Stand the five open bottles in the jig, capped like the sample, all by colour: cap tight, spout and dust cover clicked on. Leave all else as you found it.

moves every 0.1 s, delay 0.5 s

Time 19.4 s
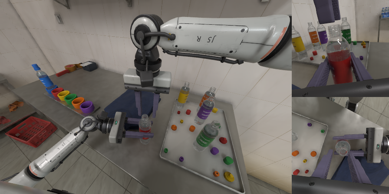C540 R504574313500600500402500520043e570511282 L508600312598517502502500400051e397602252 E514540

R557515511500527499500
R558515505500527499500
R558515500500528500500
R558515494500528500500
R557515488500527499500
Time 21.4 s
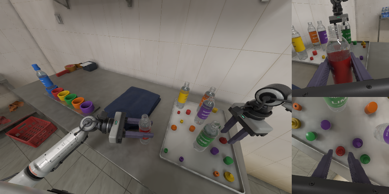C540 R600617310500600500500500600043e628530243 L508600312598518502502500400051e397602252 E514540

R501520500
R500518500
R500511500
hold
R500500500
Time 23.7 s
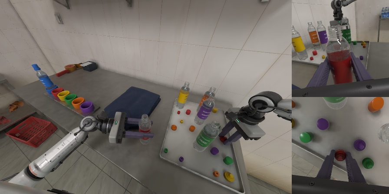C540 R600622311500600500500500600030e628533245 L508601312598518502502500400051e397602252 E514540

R454473517500471501500
R452477517500470501500
R452479517500469500500
R452479514500468500500e470488527
R451479511500467500500e469488524
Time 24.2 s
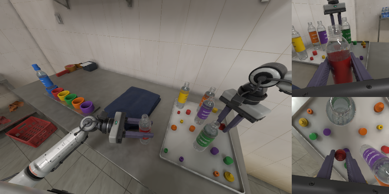C540 R586599316501600500463500593030e624524249 L508600312598517502502500400051e397602252 E514540

R451478506501467500500e470490521
R451479502500468500500e470491518
R451478497500468501500
R450478492500469501500
R450478488500470501500
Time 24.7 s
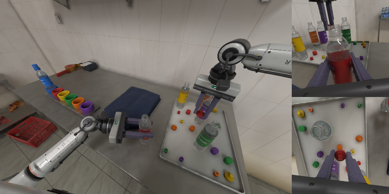C540 R560587324501600499418501557030e609518265 L508601312598517502502500400051e397602252 E514540

R450478485500471500500
R450479484500472500500
R449482484500475500500
R450493483500479501500e465493507
R453506484500484501500
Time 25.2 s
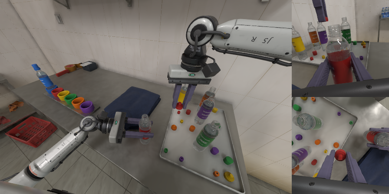C540 R533575323500600500400500500030e593513275 L508600312598517502502500400051e397602252 E514540

R469518490500491501500
R486524496
R497517499
hold
hold
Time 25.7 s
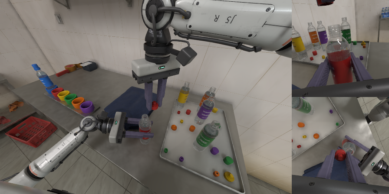C540 R506567314501600500411501454030e574508280 L508600312598517502502500400051e397602252 E514540

hold
R502502501
R502504501
R501505500
R500505500500500499500
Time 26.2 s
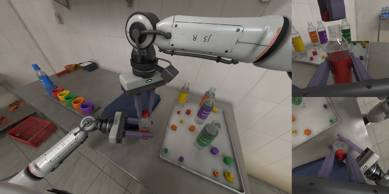C540 R499574312500600500413500450030e569511282 L508600312598517502502500400051e397602252 E514540

R500506500
R500506500
R500505500
hold
hold
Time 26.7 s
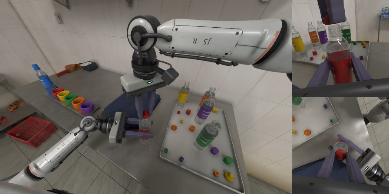C540 R500576312500600500413500450030e569512282 L508600312598518502502500400051e397602252 E514540

R500504499
R500502499
R501502499
hold
R502502500
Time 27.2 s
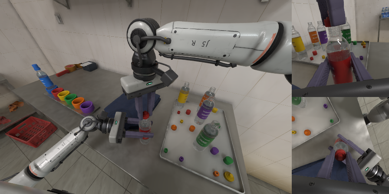C540 R500577312500600500413500450030e569513283 L508600312598517502502500400051e397602252 E514540

hold
R501502501
R501502502
R500502502
R499502502
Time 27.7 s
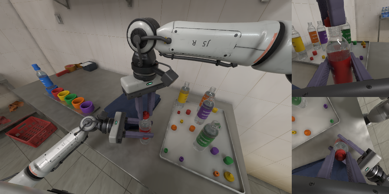C540 R500577312500600500413500450030e569512282 L508600312598518502502500400051e397602252 E514540

R499502501
R499502500
R499502499
R499502499
R500504499
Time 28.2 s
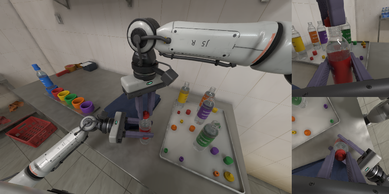C540 R500577312500600500413500450030e569513283 L508600312598517502502500400051e397602252 E514540

R501505500
hold
hold
hold
R501498500
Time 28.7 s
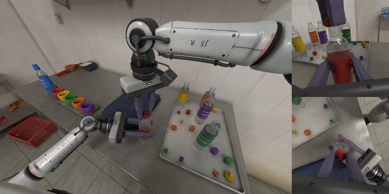C540 R500577312501600500413500450030e568512283 L508600312598517502502500400051e397602252 E514540

R500492500
R500492500
R500496500
R500499500
hold
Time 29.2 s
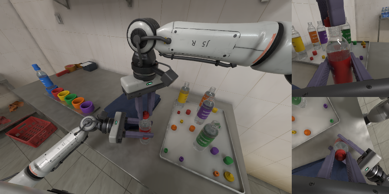C540 R500577312500600500413500450030e569513283 L508600312598518502502500400051e397602252 E514540

hold
R500502500
R499504500
R499506500
R500506500
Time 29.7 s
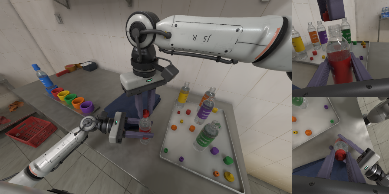C540 R500574312501600500413500450030e568512282 L508600312598518502502500400051e397602252 E514540

R500506500
R500506500
R500504499
hold
hold
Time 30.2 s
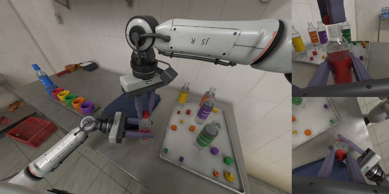C540 R500576312501600500413500450030e568512282 L508600312598518502502500400051e397602252 E514540

R500501500500524501500
R500501500500548500500e500489496
R500501500500557500500
R500501500500557500500
R500501500500558500500
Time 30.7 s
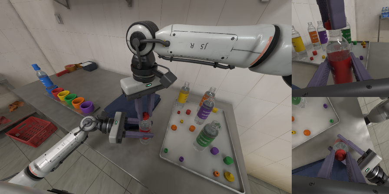C540 R500578312501600500413500450030e569513283 L508600312598518502502500400051e397602252 E514540

R500501500500558500500e497486494
R500501500500557500500
R500501500500557500500
R500501500500558500500
R500501500500558500500e493485492
